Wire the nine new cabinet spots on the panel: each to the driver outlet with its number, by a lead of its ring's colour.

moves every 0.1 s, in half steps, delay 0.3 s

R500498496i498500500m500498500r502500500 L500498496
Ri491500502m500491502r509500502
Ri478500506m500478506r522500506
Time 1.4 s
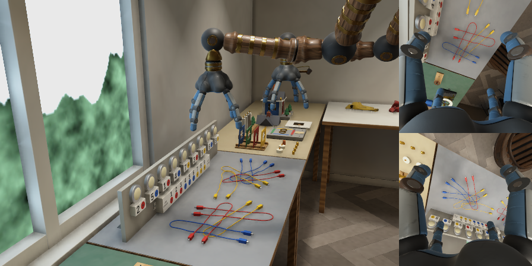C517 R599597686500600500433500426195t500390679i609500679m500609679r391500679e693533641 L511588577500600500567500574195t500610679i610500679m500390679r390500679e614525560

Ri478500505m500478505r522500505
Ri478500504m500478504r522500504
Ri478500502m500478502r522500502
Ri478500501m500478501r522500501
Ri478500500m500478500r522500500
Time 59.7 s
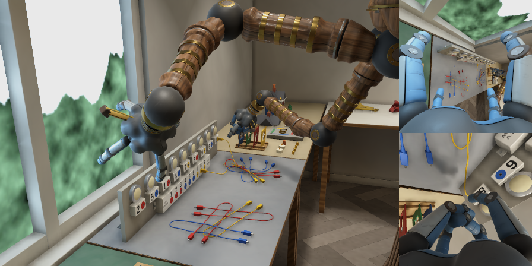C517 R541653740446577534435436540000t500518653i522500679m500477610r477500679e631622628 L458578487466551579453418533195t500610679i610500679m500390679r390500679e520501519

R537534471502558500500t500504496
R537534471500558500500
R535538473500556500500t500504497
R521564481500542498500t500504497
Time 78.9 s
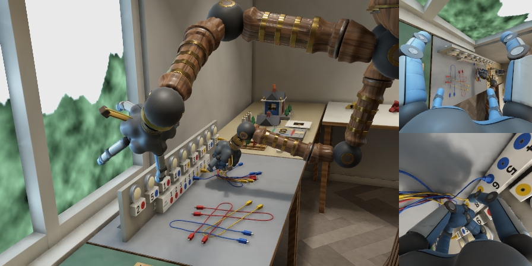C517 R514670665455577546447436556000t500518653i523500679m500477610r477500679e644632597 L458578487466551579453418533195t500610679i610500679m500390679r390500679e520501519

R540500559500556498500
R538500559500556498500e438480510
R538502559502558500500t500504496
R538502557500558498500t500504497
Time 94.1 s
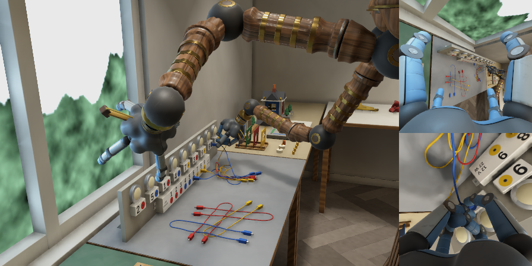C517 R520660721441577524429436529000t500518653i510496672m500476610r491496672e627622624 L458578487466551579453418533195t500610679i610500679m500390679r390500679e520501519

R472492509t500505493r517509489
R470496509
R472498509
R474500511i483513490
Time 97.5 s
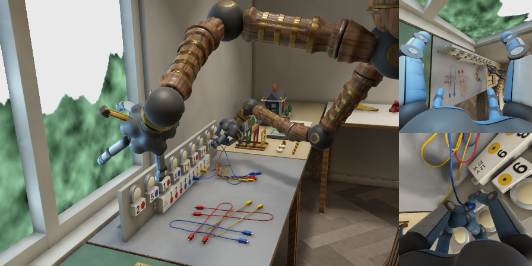C517 R519660721440577524429436529000t500518651i522500678m500476610r477499679e626621624 L458578487466551579453418533195t500610679i610500679m500390679r390500679e520501519

Rt500504497
hold
Rt500505493
R502496498i491500499r509501499
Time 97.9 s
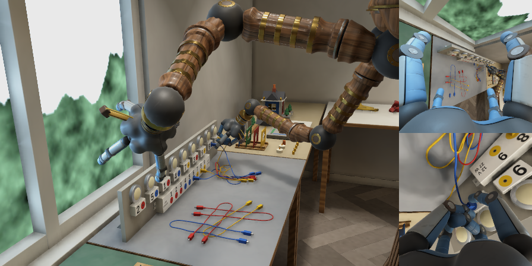C517 R521660721440577523429436528000t500518653i522500678m500476610r477499679e628622624 L458578487466551579453418533195t500610679i610500679m500390679r390500679e520501519

Ri483500491r518501490
Ri482500490r519500489
Ri482500488r518500488
Ri483500488r516500488
Rt500504497i483500488r517499488
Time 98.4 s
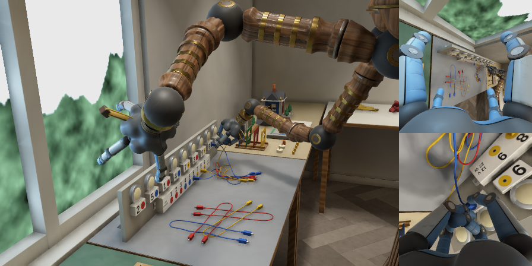C517 R520660720440577523429436528000t500519650i515500677m500476610r485500677e628622624 L458578487466551579453418533195t500610679i610500679m500390679r390500679e520501519

hold
Rt500504497
Rt500504498
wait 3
R496498502502502500500
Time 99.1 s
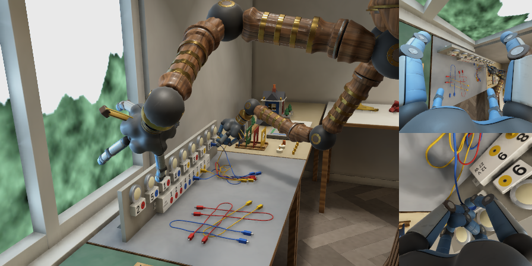C517 R520660721440577523429436528000t500518653i510500673m500476610r490500673e628622624 L458578487466551579453418533195t500610679i610500679m500390679r390500679e520501519

R490496504
R480494507
R472494511t500505493
R468494513t500505494i483506488r517505489
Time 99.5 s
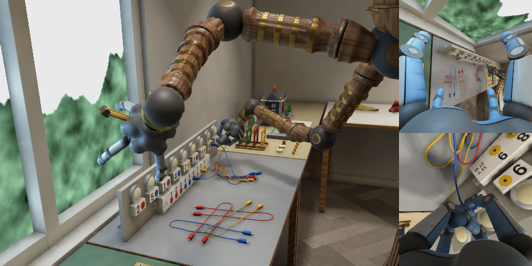C517 R520660721440577524429436528000t500518654i510500673m500477610r490500673e627622624 L458578487466551579453418533195t500610679i610500679m500390679r390500679e520501519

R463494515t500504495i482507488r517506489
R464500513
R464504513t500504497
R466508513r516513490
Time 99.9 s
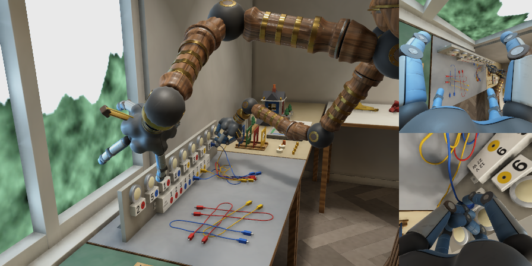C517 R518659722441577524428436529000t500518652i511492673m500476610r491492672e625620626 L458578487466551579453418533195t500610679i610500679m500390679r390500679e520501519

R468510513
R469508515
R469506515
R470504513
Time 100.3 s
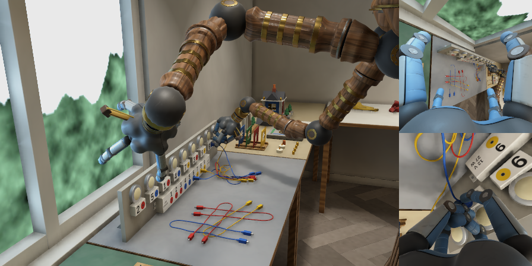C517 R516658723442578524428437529000t500517653i512483671m500476610r491484670e622618627 L459578487467551579453418533195t500610679i610500679m500390679r390500679e520502519

R470504509
R482506503
R496510498
R508512494
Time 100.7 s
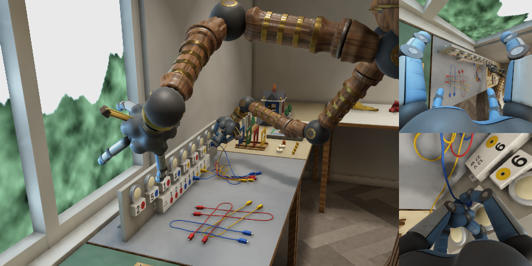C517 R515658723442578523427438529000t500518653i512482671m500477610r491483670e622618628 L458578487466551579453418533195t500610679i610500679m500390679r390500679e520502519

R512510492
R506506494
Rt500504496i482505488r517504488
hold
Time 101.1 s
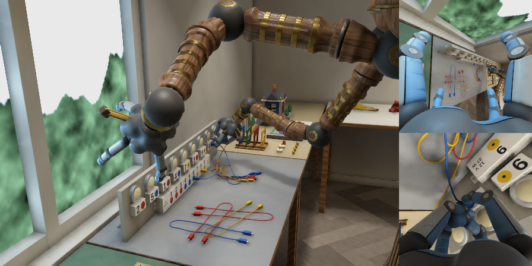C517 R517659722441577524428437528000t500518653i512490672m500476610r491491671e624620626 L458578487466551579453418533195t500610679i610500679m500390679r390500679e520502519

Rt500505493i482503488r518502488
Ri503501499r496500499
Rt500505493i509500500r491500500
Ri509501500r491501500
